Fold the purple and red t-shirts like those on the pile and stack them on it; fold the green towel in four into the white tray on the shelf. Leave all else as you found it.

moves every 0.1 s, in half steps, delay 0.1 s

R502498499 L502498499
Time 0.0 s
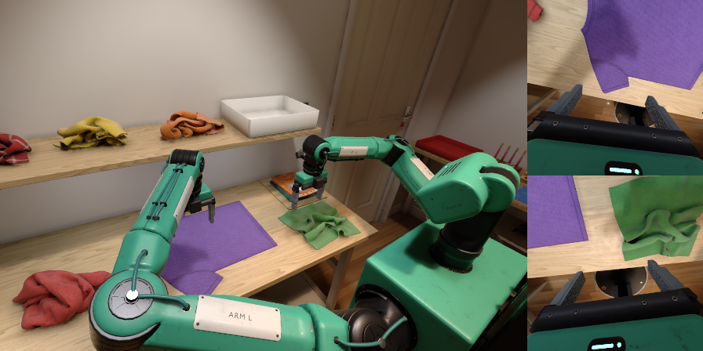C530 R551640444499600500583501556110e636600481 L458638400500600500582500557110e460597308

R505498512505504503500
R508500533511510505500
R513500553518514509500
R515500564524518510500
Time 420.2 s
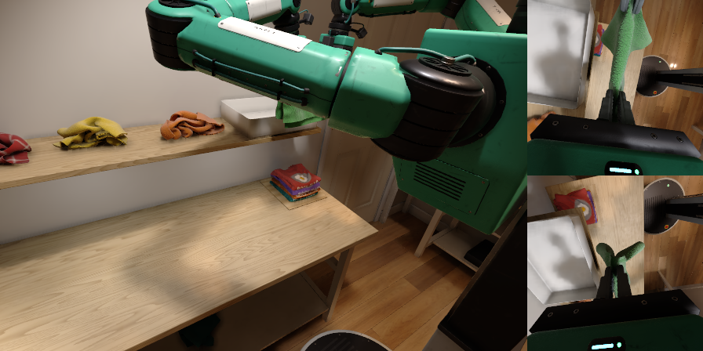C530 R557540483490599493552500415007e656475497 L527542465525596515552500415009e468508378

R491540520 L488540522
R488538522500502498500e475520508 L488538524500502500500e504518516
R486536523499502498500e473520508 L485536525499502498500e508516518
R485534527497500497500e473524508 L483534527497502497500
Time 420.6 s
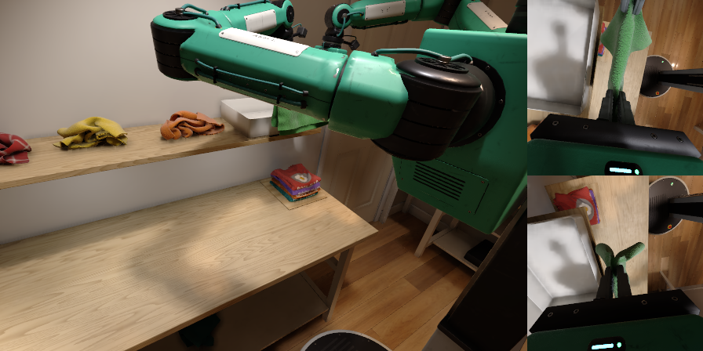C530 R555549488490599493552499414007e652479499 L525551470525596515552499414009e469513381

R484532529496500499500 L482532529
R482530530496502499500 L484532531496502499500
R482528530497502497500 L484528531496500499500
R482528530497500497500 L484526531497500497500
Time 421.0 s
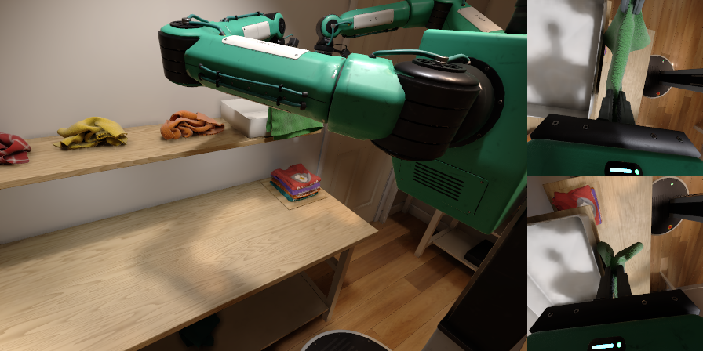C530 R551556495491599490551496414007e648484501 L521558477527596512551496414009e471516385

R481524532497500497500 L479524532497500497500
R479522534497500497500 L479522534495502497500
R479522534494500499500 L480522536495502497500
R481522534494500499500 L483522535495502497500e525512539
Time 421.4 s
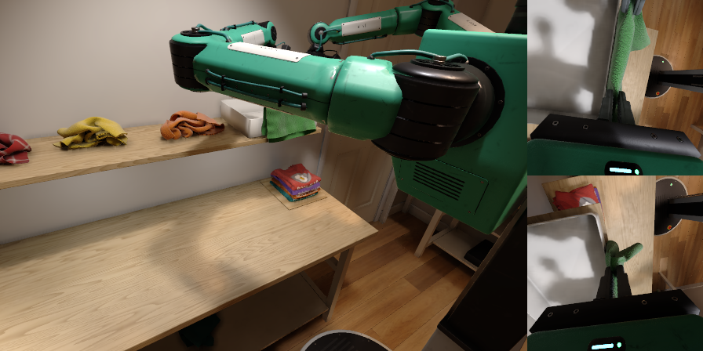C530 R546562502494599487551492415007e642490502 L516564484529595509551492414009e473520390

R481524534495500497500 L481524534495500497500e526508537
R481524532495500497500 L481524532494500499500
R482528530495500497500 L482526530495500497500
R481528532497500497500 L482528530497500497500
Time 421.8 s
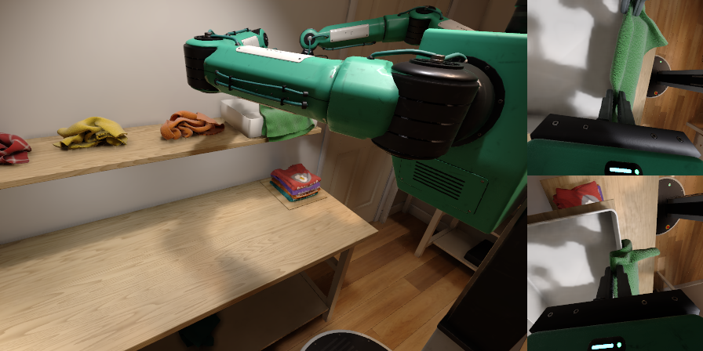C530 R542567510496598483551487415007e635496502 L512569492531595505551487415009e478522397

R479530532 L481530532
R482530530 L482530530498500500500
R485526527500502500500 L485526527
R489522520 L489522520
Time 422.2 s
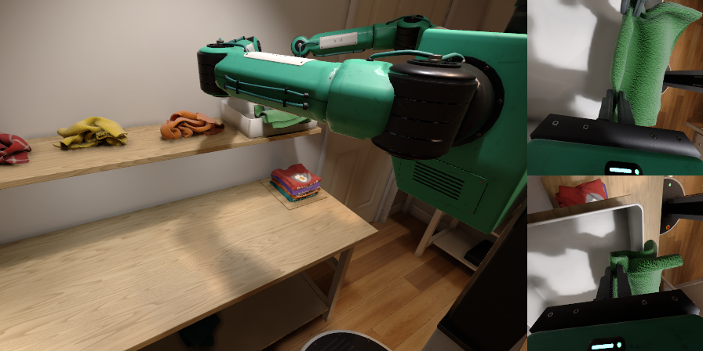C530 R538574517498598481551485415007e628503502 L507576499533594503551485415009e483525404

R494512509500500500500 L496512509
hold
hold
hold
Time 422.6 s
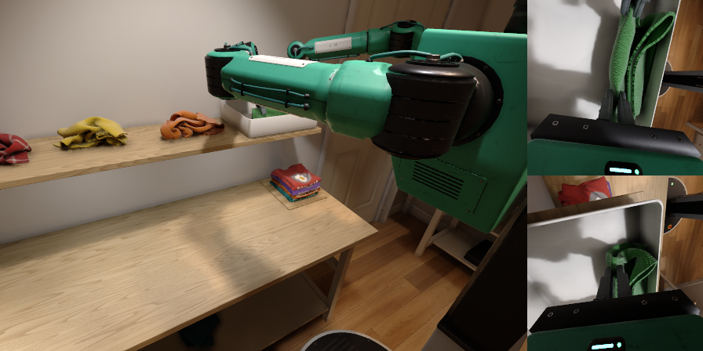C530 R536577520498598480551484415007e625506501 L506579502533594503551485415009e486527407

R502498499
hold
hold
R504498499
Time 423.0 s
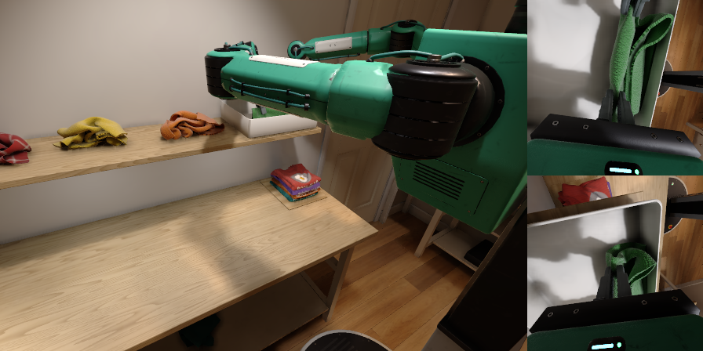C530 R536577520497598481551485415007e625506501 L506579502533594503551485415009e486527407

hold
hold
hold
hold
